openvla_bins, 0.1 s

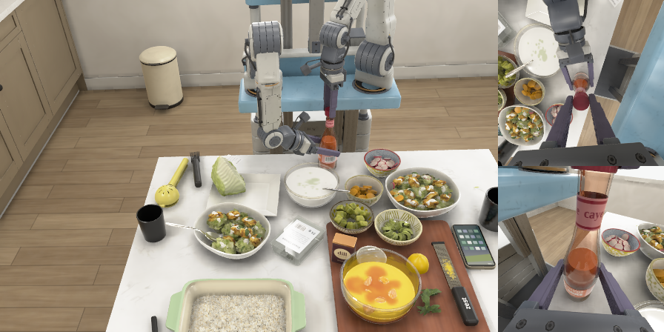R 266 -60 1602, 83 14 54, 39 56 -74, 62. L 249 -171 1511, 5 79 61, -30 -57 76, 30. Camera 1035, -6 -78 -62

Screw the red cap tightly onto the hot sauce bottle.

128 128 128 128 128 128 164 127 129 127 128 128 128 80
